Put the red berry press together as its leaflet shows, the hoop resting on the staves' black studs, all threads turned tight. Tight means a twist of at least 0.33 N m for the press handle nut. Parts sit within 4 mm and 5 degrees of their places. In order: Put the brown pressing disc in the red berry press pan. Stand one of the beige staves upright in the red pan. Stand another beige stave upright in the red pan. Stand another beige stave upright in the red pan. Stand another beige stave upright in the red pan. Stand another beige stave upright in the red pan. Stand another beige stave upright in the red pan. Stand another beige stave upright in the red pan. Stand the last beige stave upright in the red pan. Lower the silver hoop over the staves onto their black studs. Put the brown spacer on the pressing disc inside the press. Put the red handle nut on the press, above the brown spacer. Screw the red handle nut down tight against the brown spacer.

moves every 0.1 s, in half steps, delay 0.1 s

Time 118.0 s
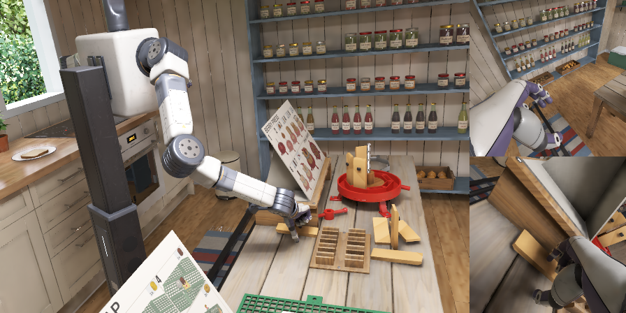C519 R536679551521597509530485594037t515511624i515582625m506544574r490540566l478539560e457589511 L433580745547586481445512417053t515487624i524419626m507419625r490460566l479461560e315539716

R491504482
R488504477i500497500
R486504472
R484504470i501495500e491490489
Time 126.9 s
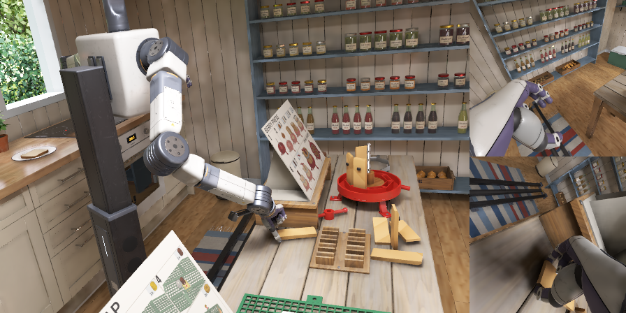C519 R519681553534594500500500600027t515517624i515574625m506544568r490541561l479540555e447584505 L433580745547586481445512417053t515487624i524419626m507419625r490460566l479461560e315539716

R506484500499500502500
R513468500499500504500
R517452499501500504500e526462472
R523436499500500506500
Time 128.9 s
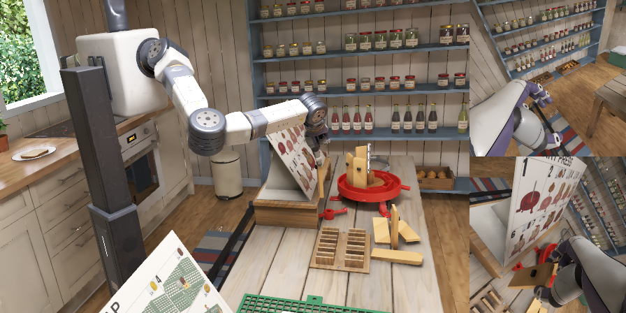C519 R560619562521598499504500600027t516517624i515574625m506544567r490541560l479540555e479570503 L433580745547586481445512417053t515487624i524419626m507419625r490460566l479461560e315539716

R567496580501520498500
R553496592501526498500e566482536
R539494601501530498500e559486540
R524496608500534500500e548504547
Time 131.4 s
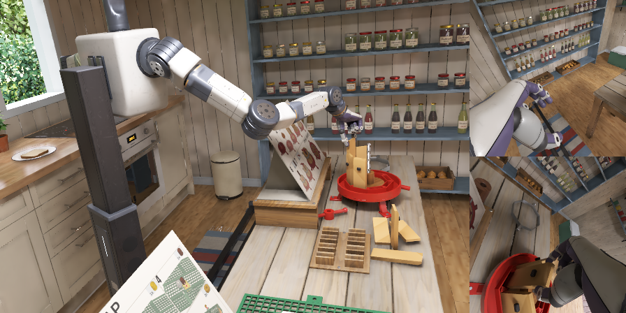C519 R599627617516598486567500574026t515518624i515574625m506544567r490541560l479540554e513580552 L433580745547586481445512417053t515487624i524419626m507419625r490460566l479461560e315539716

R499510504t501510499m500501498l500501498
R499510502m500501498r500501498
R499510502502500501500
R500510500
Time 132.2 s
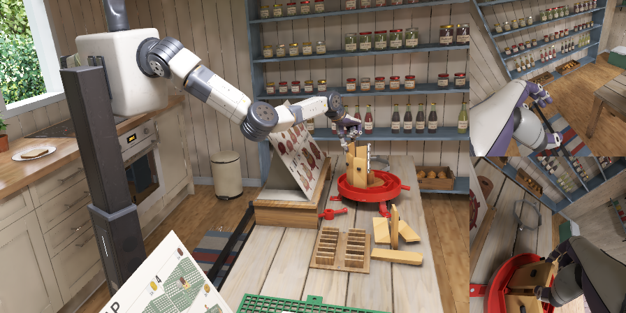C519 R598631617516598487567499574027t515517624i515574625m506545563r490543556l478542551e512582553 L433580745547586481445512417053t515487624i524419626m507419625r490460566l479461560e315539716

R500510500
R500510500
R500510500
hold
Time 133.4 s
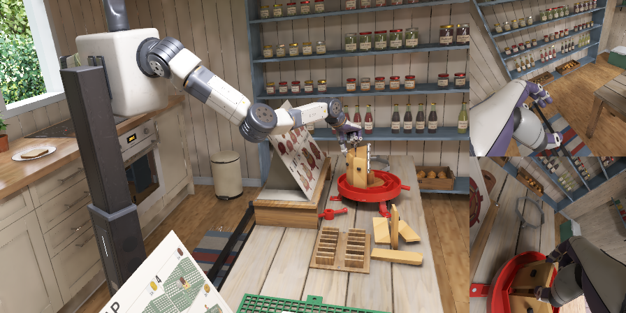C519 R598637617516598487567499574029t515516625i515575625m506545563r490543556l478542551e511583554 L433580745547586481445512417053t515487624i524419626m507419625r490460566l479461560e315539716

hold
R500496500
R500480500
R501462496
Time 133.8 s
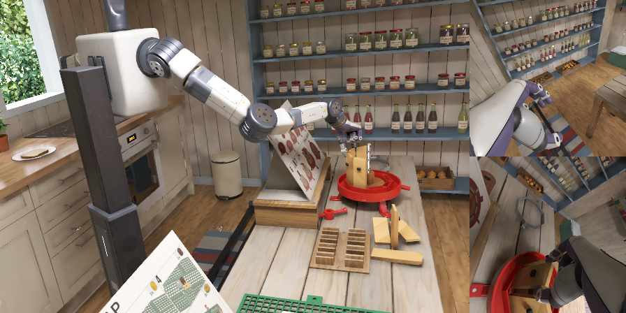C519 R598636617516598487567499574031t515515624i515577625m506545563r490543556l478542551e511583554 L433580745547586481445512417053t515487624i524419626m507419625r490460566l479461560e315539716

R499452483499496497500
R496450465497492497500
R493448441495488496500i500501500m500499504r500498502l500499501
R493444424495486494500m500498507r500499504l501498505
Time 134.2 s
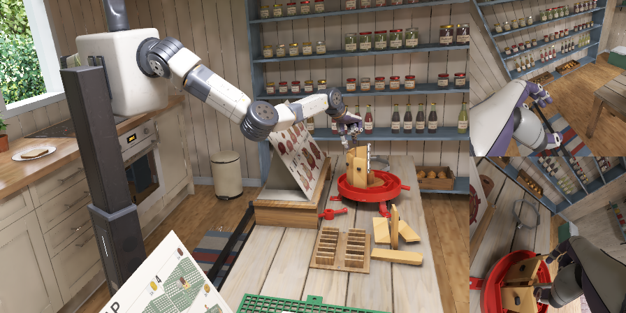C519 R598626612519597486564499577031t515515624i515577625m506545563r490543556l478542551e512580549 L433580746547586481445512417053t515487624i524419626m507419625r490460566l479461560e315539716

R492442413495484494500t500501500m500498508l500499503
R490442413495482494500m500500506r500499507l501498505
R490440413495482494500m500501504r500499505l500499504
R489442415495482494500m500501503r500499504
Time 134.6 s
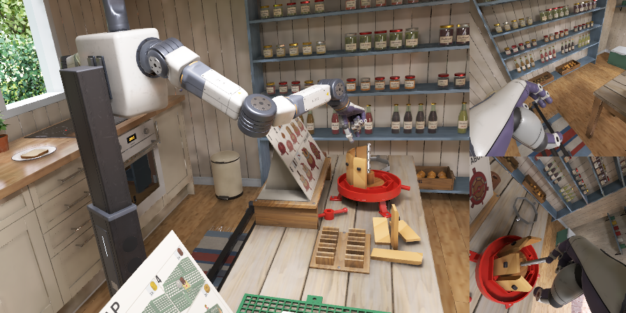C519 R596614594525596485554499584030t515515624i515578625m506543572r490541563l478540556e510571531 L433580745547586481445512417053t515487624i524419626m507419625r490460566l479461560e315539716

R491442415496484492500r500500502l500500502e475438425
R492446420495484494500e475448440
R493456435495488494500e478464457
R496466453497490497500
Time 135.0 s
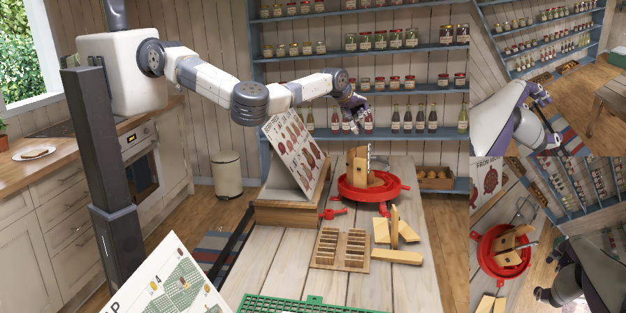C519 R595602577532594486544499590030t515515624i515578625m506544574r490541566l478539559e506558515 L433580745547586481445512417053t515487624i524419626m507419625r490460566l479461560e315539716

R498482474
R501494490
R501500498500500500500
hold
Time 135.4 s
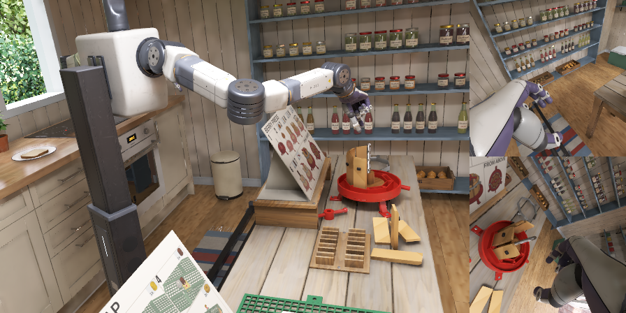C519 R595599573533593486541499591030t515515624i515578625m506544574r490541566l478539559e503556512 L433580745547586481445512417053t515487624i524419626m507419625r490460566l479461560e315539716

hold
hold
B506503492
B516508480
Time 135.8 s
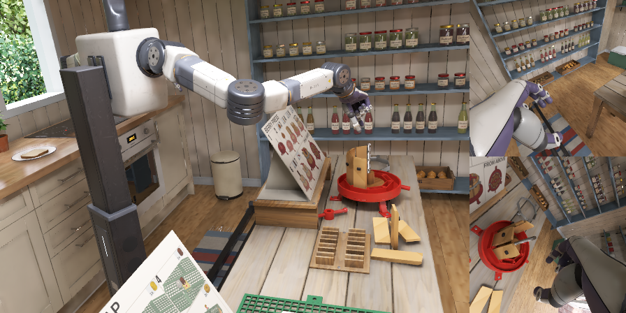C519 R594598572534593486541499591030t515515624i515578625m506544574r490541566l478539559e503556512 L433580745547586481445512417053t515487624i524419626m507419625r490460566l479461560e315539716

B522511472
B517509479
hold
hold
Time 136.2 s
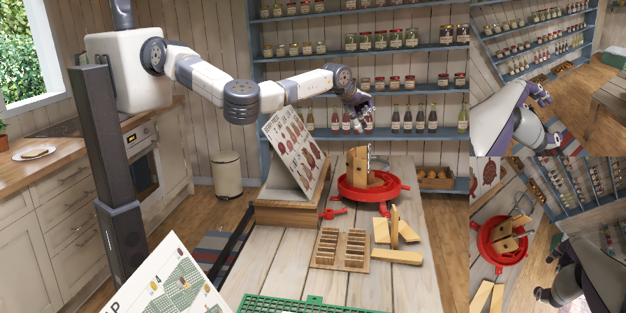C519 R596599569532593484546499589030t515515624i515578625m506544574r490541566l478539559e500556512 L446581752545587478440511421053t515487624i524419626m507419625r490460566l479461560e325539728

hold
hold
R502502501
hold
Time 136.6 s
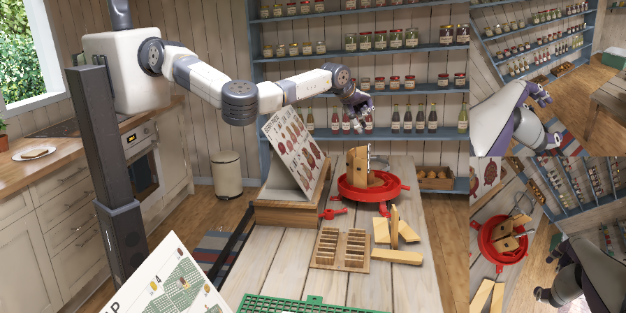C519 R594598566533593484546498589030t515515624i515578625m506544574r490541566l478539559e500556512 L444579749546586479440512421053t515487624i524419626m507419625r490460566l479461560e325539728

hold
hold
hold
hold
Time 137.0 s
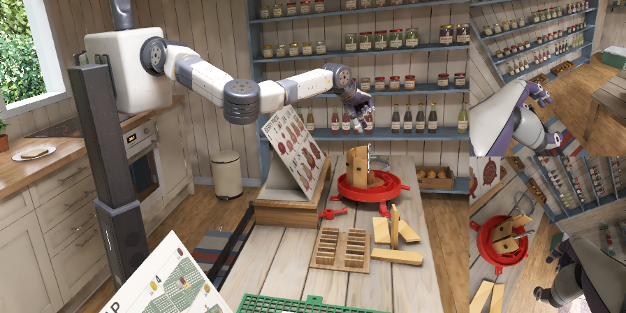C519 R595599568533593484546499589030t515515624i515578625m506544574r490541566l478539559e500556513 L445580751545586478440512421053t515487624i524419626m507419625r490460566l479461560e325539728

hold
R503508503 L503508503
R501516503e500516500 L501518503e500516500
R500526500e500528500 L500528500e500528500
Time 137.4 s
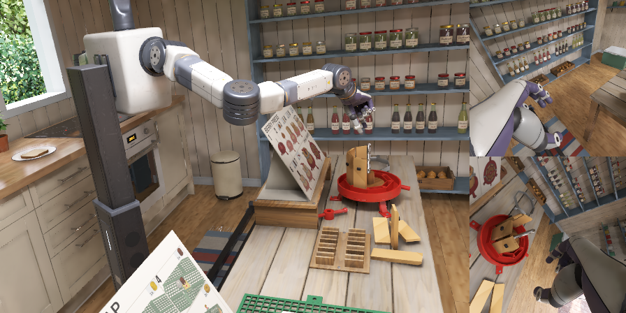C519 R595599568533593484546499589030t515515624i515578625m506544574r490541566l478539559e500556513 L445580750545586479440512421053t515487624i524419626m507419625r490460566l479461560e325539728

R498536499e500538500 L498536499e500536500
R500544500e500542500 L500542500e500542500
R500554500e500548500 L500554500e500548500
R502552501e500548500 L502552501e500548500
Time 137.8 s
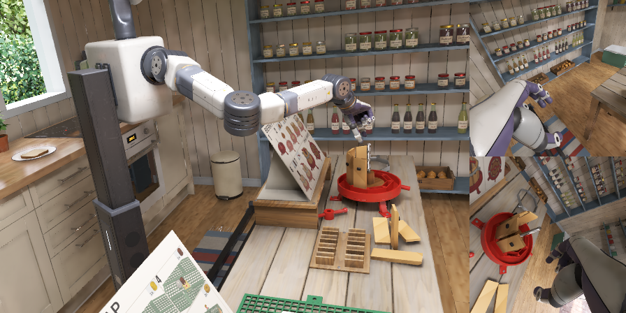C519 R595608568533593484546499589030t515515624i515578625m506544574r490541566l478539559e500564513 L444589750546586479440512421053t515487624i524419626m507419625r490460566l479461560e325547728

R500550500e500548500 L500550500e500548500
R500548500e500548500 L500548500e500548500
R500546500e500546500 L499546497e500546500
R500544500e500546500 L500544500e500546500
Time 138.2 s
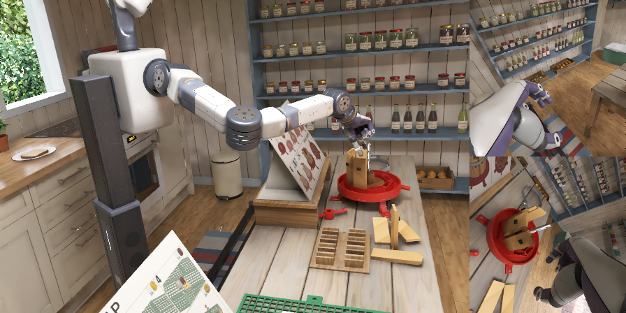C519 R595619568533593484546499589030t515515624i515578625m506544574r490541566l478539559e500574513 L444600750545586478440512421053t515487624i524419626m507419625r490460566l479461560e326557728

R500544500e500546500 L500544500e500546500
R500544500e500546500 L500546500e500546500
R500544500e500546500 L500546500e500546500
R500544500e500546500 L500544500e500546500
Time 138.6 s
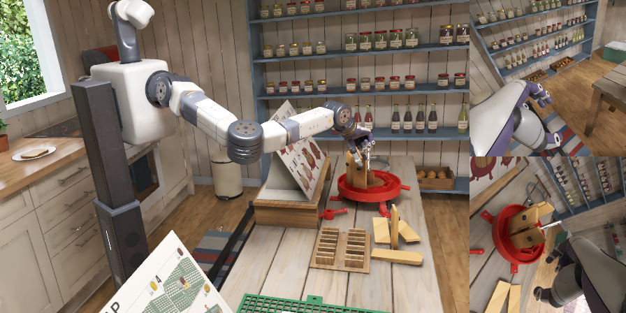C519 R595628568533593484546499589030t515515624i515578625m506544574r490541566l478539559e500584513 L444610750545586478440512421053t515487624i524419626m507419625r490460566l479461560e325567728

R500546500e500546500 L500546500e500546500
R500546500e500544500 L500544500e500544500
R500546500e500544500 L500544500e500544500
R500542500e500544500 L500542500e500544500
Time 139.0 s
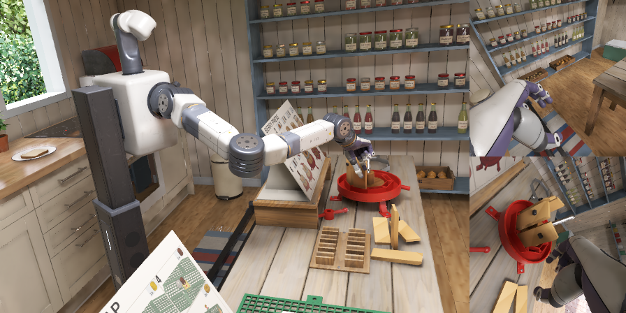C519 R595637568533593484546499589030t515515624i515578625m506544574r490541566l478539559e500593513 L444618750545586478440512421053t515487624i524419626m507419625r490460566l479461560e325576728

R500544500e500544500 L500546500e500544500
R500542500e500544500 L500544500e500544500
R500540500e500542500 L500538500e500542500
R500532500e501538498 L500532500e500540500
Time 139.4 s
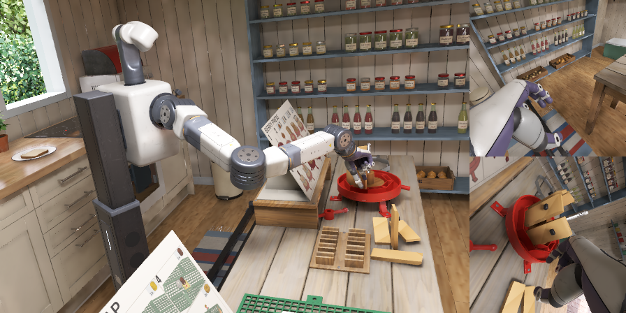C519 R595647568533593484546499589030t515515624i515578625m506544574r490541566l478539559e500602513 L444629750546586478440512421053t515487624i524419626m507419625r490460566l479461560e326585728

R500522500e501528498 L500522500e500528500
R500510500 L500510500
hold
hold
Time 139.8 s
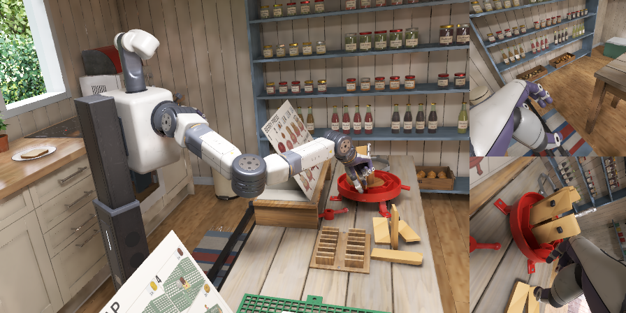C519 R595651568533593484546499589030t515515624i515578625m506544574r490541566l478539559e500608512 L444632750546586478440512421053t515487624i524419626m507419625r490460566l479461560e325591728

hold
hold
R503494476506496495500t500497500i500504500
R506484449509490490500t500496500
R506476420513486485500i500504500
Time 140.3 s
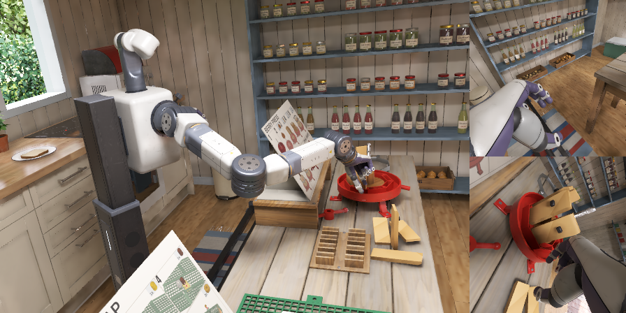C519 R596650566534593486545497589031t515515624i515579625m506544574r490541566l478539559e499609512 L445632750545586478440512421053t515487624i524419626m507419625r490460566l479461560e325591728

R511468401514482483500
R512466390509480486500
R515464394497480489500
R516466398483480493500
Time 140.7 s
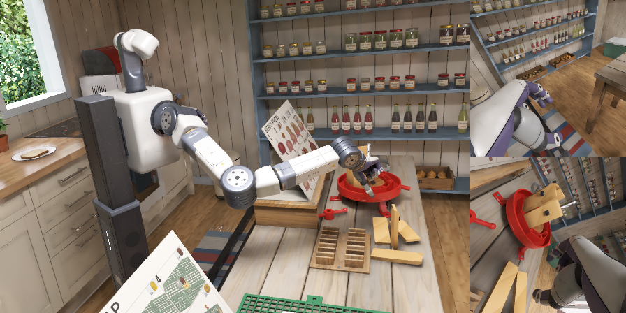C519 R598644547544590499533485593036t515512624i515582625m506544574r490541566l478539559e493616511 L444632750546586478440512421053t515487624i524419626m507419625r490460566l479461560e325591728

R516468402476480497500
R511488426478484497500
R507506452484488497500
R503512476490492499500
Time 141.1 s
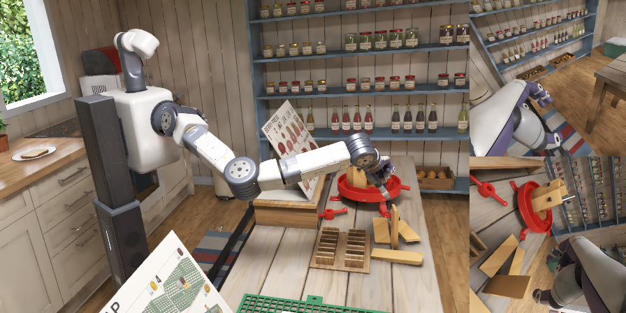C519 R601638528549587494520496598037t515512624i515582625m506544574r490541566l478539559e497609510 L444632750546586478440512421053t515487624i524419626m507419625r490460566l479461560e325591728

hold
R500502500
hold
R500504500
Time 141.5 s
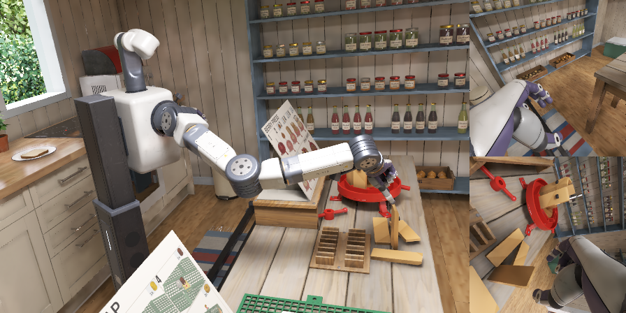C519 R602639525549587492516500599037t515512624i515582625m506544574r490541566l478539559e498608511 L444632750545586478440512421053t515487624i524419626m507419625r490460566l479461560e325591728

R507520498500502500500
R514538496
R518548495
R516546495t500506500i500495500
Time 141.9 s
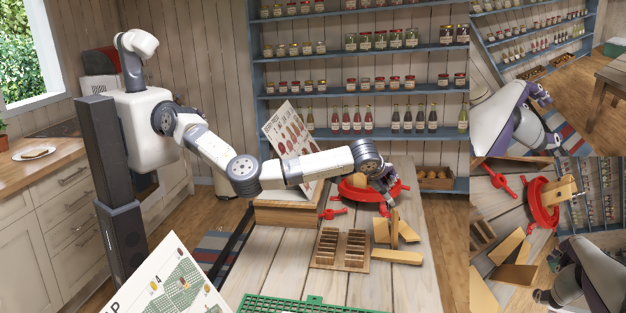C519 R603643524549587492517500599037t515512624i515582625m506544574r490541566l478539559e499608511 L444632750546586478440512421053t515487624i524419626m507419625r490460566l479461560e325591728

R512534495e512500508
R507522498i500495500e507498504
R504510499t500504500i500495500
R502504501t500503500i500495500
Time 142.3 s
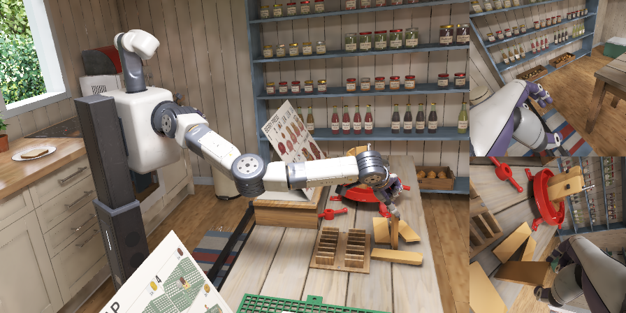C519 R606651523549587492517500599029t515517624i515578625m506544574r490541566l478539559e501609514 L445632750545586478440512421053t515487624i524419626m507419625r490460566l479461560e325592728

Rt500499500i500499500
R500504500t500503499i500496499m500500499
Rt501505499m500500497r500500497l501500498
Rt501506499i501495499
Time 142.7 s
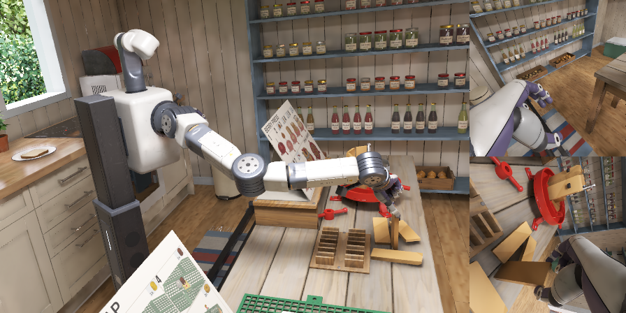C519 R606651524549587492517500599028t515517624i515576625m506544574r490541566l478539559e501609514 L444632750546586478440512421053t515487624i524419626m507419625r490460566l479461560e325592728

R500492500m500500497r500500497l501500497
R502482501m500500497r500500497
R502468507t500505500i500495500m500500497l500501498
R503458516r500501498
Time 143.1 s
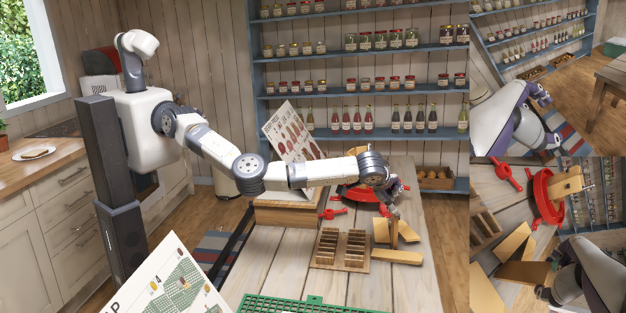C519 R606650524549587492517500599027t515518624i516575625m506544570r490541562l479539556e502608514 L445632750545586478440512421053t515487624i524419626m507419625r490460566l479461560e325592728

R507448530499500502500
R513442546501498503500
R519444567501496503500
R523452581501496503500
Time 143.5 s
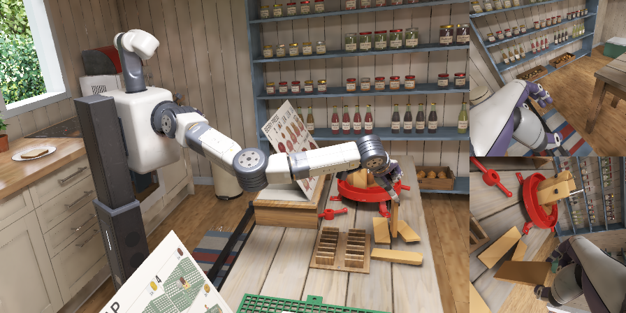C519 R608640530549587492516500599027t515518625i515575626m506544568r490541560l479540555e503604513 L444632750545586478440512421053t515487624i524419626m507419625r490460566l479461560e325592728

R525460586501498503500e531458516
R524468583501500503500e533470523
R525472588501504503500e533498536
R526474596501510503500e538514546
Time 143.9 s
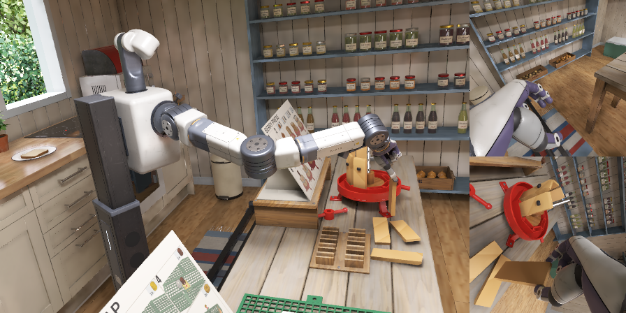C519 R612631547547588493515500599027t515518625i515575626m506544568r490541560l479540555e509596517 L444632750545586479440512421053t515487624i524419626m507419625r490460566l479461560e325592728

R528472603501518504500
R529468601501528503500
R528470597501534503500
R524474589501536503500
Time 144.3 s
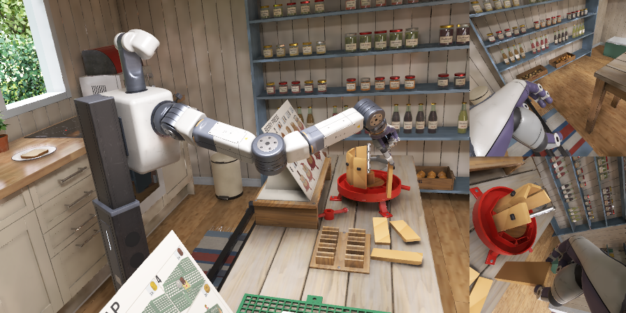C519 R618626567543590487527500596027t515518625i515575626m506544568r490541560l479540555e517599528 L445632750545587478440512421053t515487624i524419626m507419625r490460566l479461560e325592728

R524478583502538501500
R523486574502538501500
R518494562502532501500
R515504553502528501500
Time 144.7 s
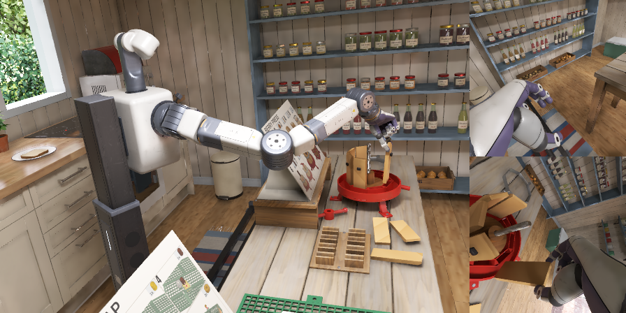C519 R622622584537590478552500586027t515518625i515575626m506544568r490541560l479540555e524601541 L445632750545586479440512421053t515487624i524419626m507419625r490460566l479461560e325592728

R511514539500522500500
R508520528500514500500
R504520514500508500500
R503518505
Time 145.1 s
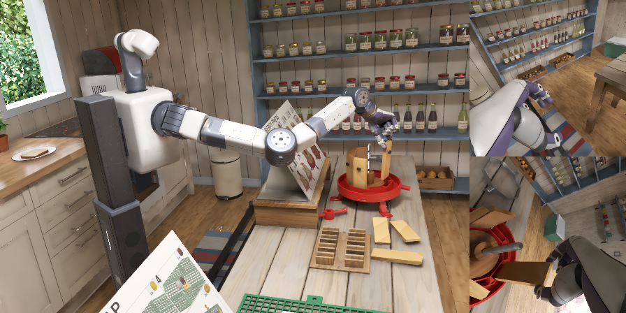C519 R624624593532591473565500576027t515518625i515575626m506544568r490541560l479540555e527603549 L444632750545586478440512421053t515487624i524419626m507419625r490460566l479461560e325592728

R500514500
hold
hold
hold
